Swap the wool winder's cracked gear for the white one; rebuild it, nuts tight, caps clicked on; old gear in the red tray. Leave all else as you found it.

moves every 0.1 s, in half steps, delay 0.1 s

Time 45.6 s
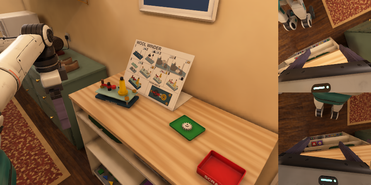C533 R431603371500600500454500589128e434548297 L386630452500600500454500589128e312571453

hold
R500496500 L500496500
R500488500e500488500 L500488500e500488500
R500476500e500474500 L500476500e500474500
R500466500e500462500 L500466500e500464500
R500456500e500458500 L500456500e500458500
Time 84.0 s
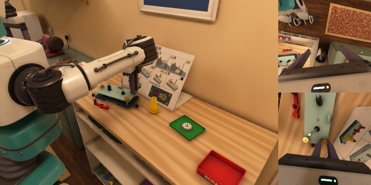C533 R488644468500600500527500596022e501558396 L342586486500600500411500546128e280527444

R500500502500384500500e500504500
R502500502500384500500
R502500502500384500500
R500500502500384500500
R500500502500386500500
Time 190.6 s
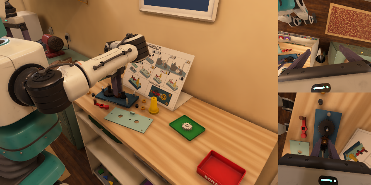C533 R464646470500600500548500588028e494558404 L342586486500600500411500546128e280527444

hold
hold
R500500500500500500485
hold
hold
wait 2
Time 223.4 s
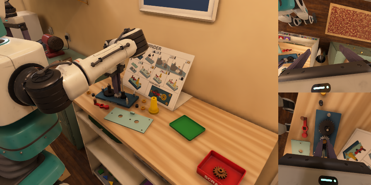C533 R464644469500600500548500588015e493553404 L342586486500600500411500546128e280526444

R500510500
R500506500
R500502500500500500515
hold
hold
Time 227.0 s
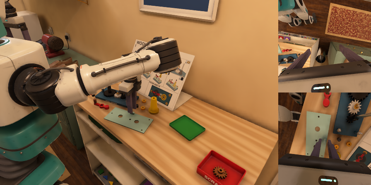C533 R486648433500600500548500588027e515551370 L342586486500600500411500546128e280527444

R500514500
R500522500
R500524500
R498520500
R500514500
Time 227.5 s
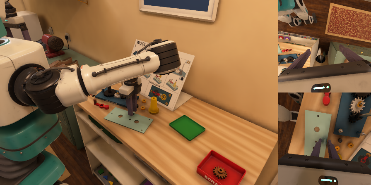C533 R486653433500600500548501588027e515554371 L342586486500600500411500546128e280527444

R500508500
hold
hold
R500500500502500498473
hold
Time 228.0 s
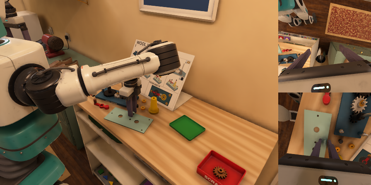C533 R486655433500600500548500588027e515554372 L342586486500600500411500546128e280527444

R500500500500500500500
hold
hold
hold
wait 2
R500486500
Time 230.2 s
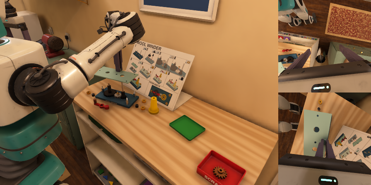C533 R468613476500600499548501588009e488541405 L342586486500600500411500546128e280526444

R501516508
hold
hold
hold
hold
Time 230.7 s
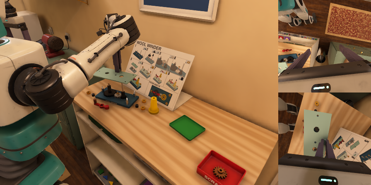C533 R467616480500600500548500588009e486543407 L342586486500600500411500546128e280526444

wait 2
R500510500
R500522500
R500540500
R500554500
R500566498
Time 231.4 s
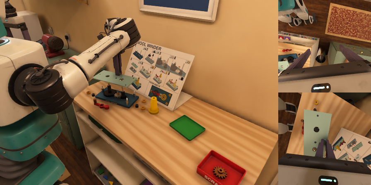C533 R467625480500600500548500588009e487547408 L342586486500600500411500546128e280527444

R500568498
R500554500e499524506
R500536500e497514506
R500518500e497506504
hold
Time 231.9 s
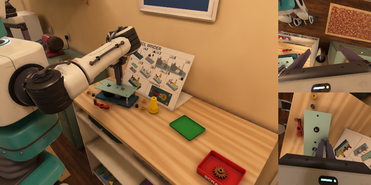C533 R467637480500600500548500588009e487553409 L342586486500600500411500546128e280527443

hold
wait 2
R500502500
R500508500
R500512500
R500512500
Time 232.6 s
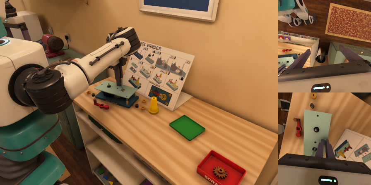C533 R467639480500600500548500588009e487553409 L342586486500600500411500546128e280527443

R500510500
R500510500
R498510500
R498510500
R500510500
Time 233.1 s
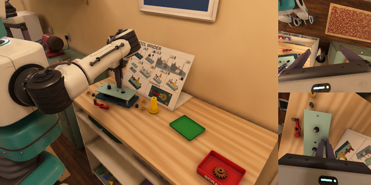C533 R467642480500600500548500588009e486555410 L342586486500600500411500546128e280527443

R500510500
R500510500
hold
R500502500500500500519
hold
hold
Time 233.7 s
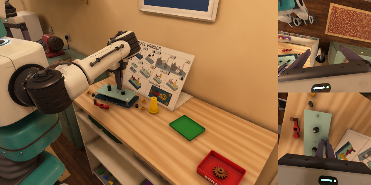C533 R467644480500600500548500588009e486556410 L342586486500600500411500546128e280527443

hold
hold
hold
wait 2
R500488500
R498472500
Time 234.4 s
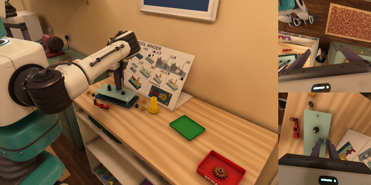C533 R467644480500600500548500588028e486556410 L342586486500600500411500546128e280527443

R490450500
R477438502
R448444506
R419464509500500500508
R403488508
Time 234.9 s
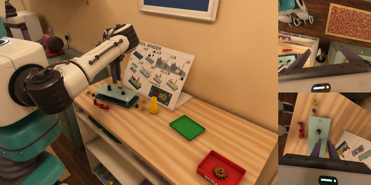C533 R461632480500600501548499588028e484550410 L342586486500600500411500546128e280527443

R401506510
R403522510
R405532511
R409542509e437522528
R416550508e435528526
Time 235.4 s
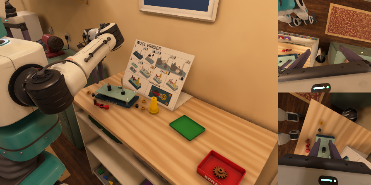C533 R432635483500600500548500588036e466553420 L342586486500600500411500546128e280526444

R428558508e442534519
R444560507
R469546505
R488532502
R498516502
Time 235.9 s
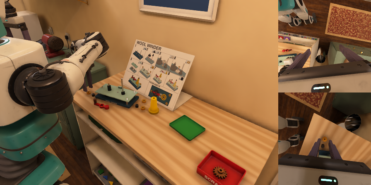C533 R417648485500600500548500588036e455560423 L342586486500600500411500546128e280526444

hold
hold
hold
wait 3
R500510500500512500500
R500520500500522500500
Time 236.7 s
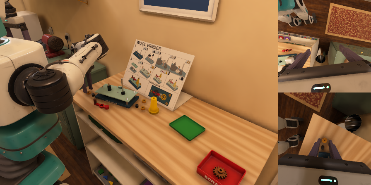C533 R417650485500600501549499587036e454562423 L342586486500600500411500546128e280526444

R498524500500516500500
R498522500
R500514500
hold
hold
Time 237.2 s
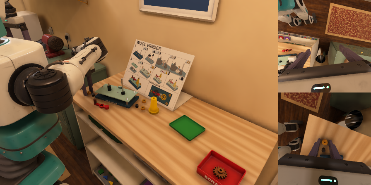C533 R417655485500600500557500582036e453565423 L342586486500600500411500546128e280526444

R500500500500500500464
hold
hold
hold
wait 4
R500488500
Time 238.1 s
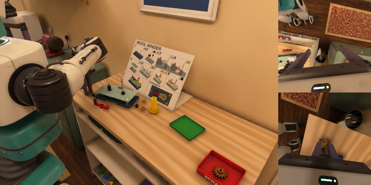C533 R417656485500600500557499582024e453565423 L342586486500600500411500546128e280526444

R502474500500494500500
R514460498500466500500
R525452496498434500500
R531454497498414500500
R533464497498406500500
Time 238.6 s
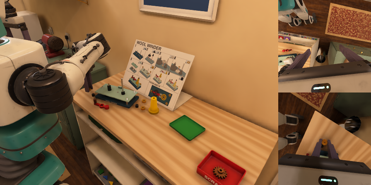C533 R420646485500600500526499597024e459559422 L342586486500600500411500546128e280526444

R535470496500404500500
R535474496500404500500
R535478496498402500500
R535482496498402500500
R535486496500402500500
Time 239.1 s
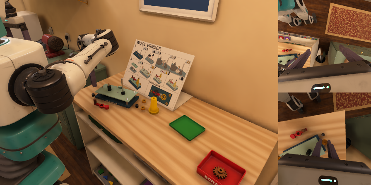C533 R430639484500600500439500579024e468557420 L342586486500600500411500546128e280526444

R535488498500402500500
R535494496498404500500
R531500495498410500500
R521510497500436498500e513500492
R510514500500466498500
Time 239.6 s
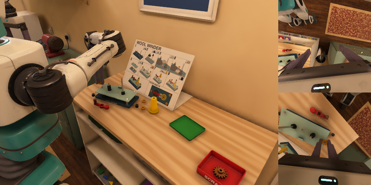C533 R439637483500600499400500505024e474558417 L342586486500600500411500546128e280527444

R504510501500486500500
hold
R502500500
hold
hold
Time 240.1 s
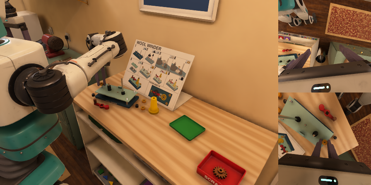C533 R440639483500600500400500495024e474558417 L342586486500600500411500546128e280527444

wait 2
R500500500500498500500
R500504500500496500500
R500508500
R500510500500498500500
R500510500
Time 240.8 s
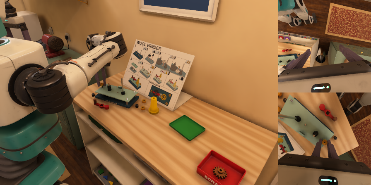C533 R440640483500600500400500493024e474559417 L342586486500600500411500546128e280527444

R500512500
R500512500
R500510500
hold
hold
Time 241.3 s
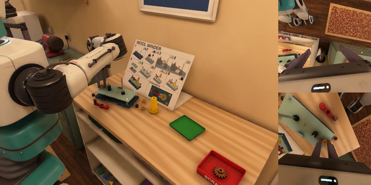C533 R440643483500600500400500493024e474560417 L342586486500600500411500546128e280527444

R500502500500548500500
R500502500500596500500
R500502500500614500500
R500502500500616500500
R500502500500616500500
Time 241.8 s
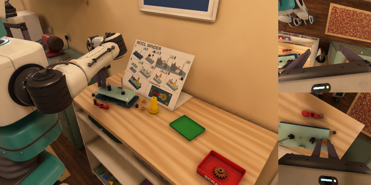C533 R440643483500600500425500566024e474559417 L342586486500600500411500546128e280527444

R500502500500616500500e496488501
R500502500500616500500
R500502500500614500500
R500502500500614500500
R500502500500616500500
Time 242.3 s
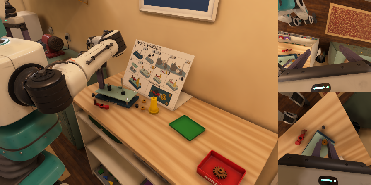C533 R440643483500600500513500599024e473557417 L342586486500600500411500546128e280526444

R500502500500616500500e491486503
R500502500500616500500
R500502500500616500500
R500502500500616500500
R500502500500614500500
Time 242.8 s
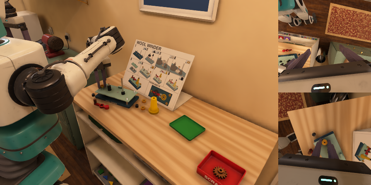C533 R440643483500600500594500534024e471554418 L342586486500600500411500546128e280527444

R500500500500614500500
R500500500500616500500
R500500500500616500500e492484499
R500500500500616500500
R500500500500616500500
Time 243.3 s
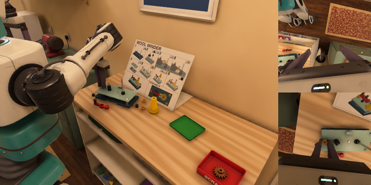C533 R440643483500600500574500433024e469551418 L342586486500600500411500546128e280527444

R500500500500614500500
R500500500500614500500
R500500500500616500500
R500500500500608500510e498496500
R500500500500568500507
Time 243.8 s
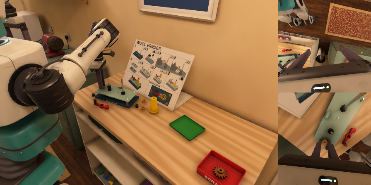C533 R440643483500600500466500406024e467548418 L342586486500600500411500546128e280526443

hold
hold
R500500500500492500500
R502500500500452500500
R502500500500408500500
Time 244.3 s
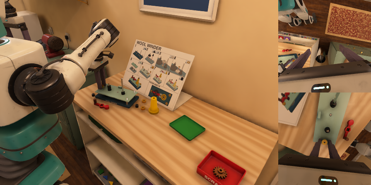C533 R440643483500600500463500407031e467548418 L342586486500600500411500546128e280526444

R500500500502388500500
R500500500502384500500
R500500500500384500500
R500500500500386500500
R500502500500386500500
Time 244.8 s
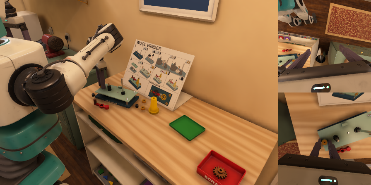C533 R440643483500600500570500429031e471552418 L342586486500600500411500546128e280527444

R500500500500384500500
R498500500500384500500
R500500500500384500500
R500500500500384500500e505504497
R500500500500386500500
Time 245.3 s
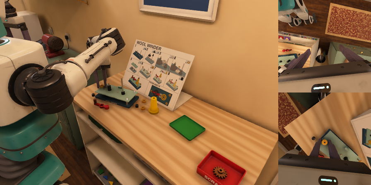C533 R440643483500600500598500519031e472555418 L342586486500600500411500546128e280527444

R500500500500386500500
R500502500500384500500
R500500500500384500500
R500500500500386500500
R500500500500386500500
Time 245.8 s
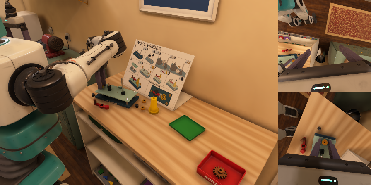C533 R440643483500600500529500596031e473558418 L342586486500600500411500546128e280526444

R500500500500384500500
R500500500500384500500
R500500500498384500500
R500500500498384500500e498504500
R500500500500386500500
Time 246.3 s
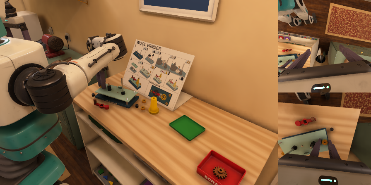C533 R440643483500600500428500569031e474560417 L342586486500600500411500546128e280526444

R500500500500386500500
R500500500500392500469
R500500500500432500500
hold
hold
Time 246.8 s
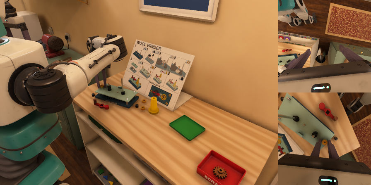C533 R440643483500600500400500493023e474561417 L342586486500600500411500546128e280526444

hold
R500500500500500500500
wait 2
R500502500500548500500
R500502500500596500500
R500502500500614500500e496486501
R500502500500616500500
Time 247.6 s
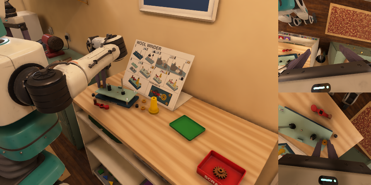C533 R440643483500600500404500528022e474561417 L342586486500600500411500546128e280526444

R500502500500616500500
R500502500500616500500
R500502500500616500500
R502502500500614500500
R502502500500614500500
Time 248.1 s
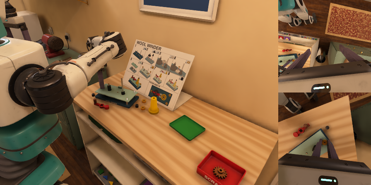C533 R440643483500600500481500598022e473559417 L342586486500600500411500546128e280527443

R500502500500616500500
R500502500500616500500
R500502500500616500500
R500502500500616500500
R500502500500614500500e494486501
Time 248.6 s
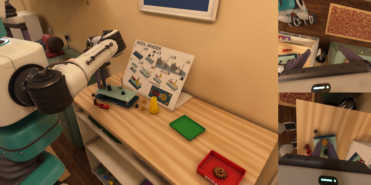C533 R440643483500600500584500554022e472556418 L342586486500600500411500546128e280527443

R500502498500614500500
R500502498500616500500
R500502498500616500500
R500502500500616500500
R500502500500616500500
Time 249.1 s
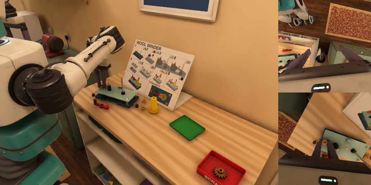C533 R440643483500600500587500450022e471553418 L342586486500600500411500546128e280527444

R500502500500614500500e489486502
R500502500500614500500
R500502500500616500500
R500502500500616500500
R500502500500608500510
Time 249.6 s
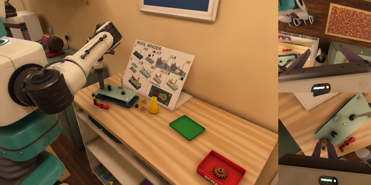C533 R440643483500600500507500400022e469550418 L342586486500600500411500546128e280526444

R500502500500566500509
R500500500500524500500
hold
hold
hold
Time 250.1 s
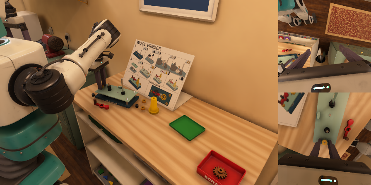C533 R440643483500600500456500410031e468549418 L342586486500600500411500546128e280527444

R500500500500490500500
R500500500500450500500
R500500500500408500500
R500500500500390500500
R500500500500386500500e506508499
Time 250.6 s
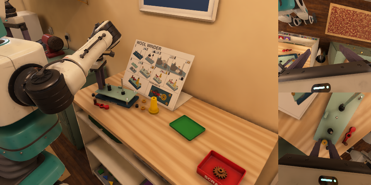C533 R440643483500600500501500400031e469551418 L342586486500600500411500546128e280527444

R500500500500384500500
R500500500500384500500
R500502500500384500500
R500500500500384500500
R500500500500386500500
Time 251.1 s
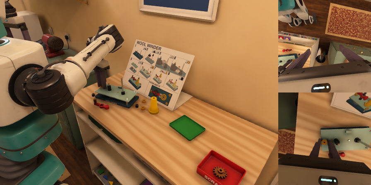C533 R440643483500600500584500446031e471553418 L342586486500600500411500546128e280527443

R500500500500386500500
R500500500500384500500
R500500500500384500500
R500502500500386500500
R500500502500386500500e500502500
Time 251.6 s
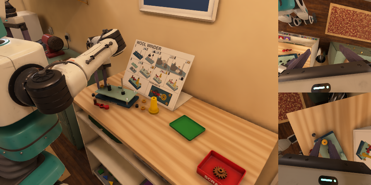C533 R440643483500600500587500549031e473557418 L342586486500600500411500546128e280527443

R500500500500384500500
R498500500500384500500
R500502500498384500500
R500500500498386500500
R500500500500386500500
